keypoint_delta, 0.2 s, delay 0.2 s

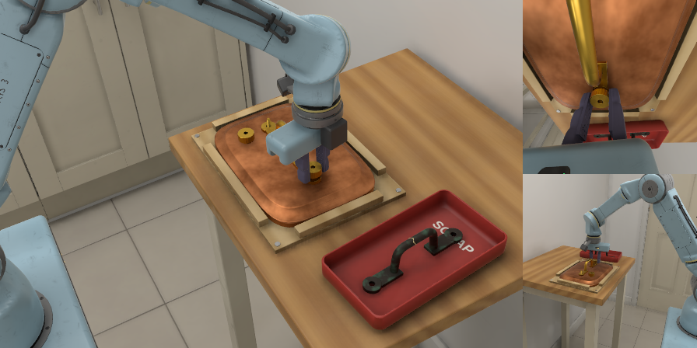R 28 662 749, 0 100 0, 78 0 62, 24. Camera 709, -6 67 74, 100 8 0

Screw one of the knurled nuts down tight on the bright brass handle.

R502500491501500535498500462
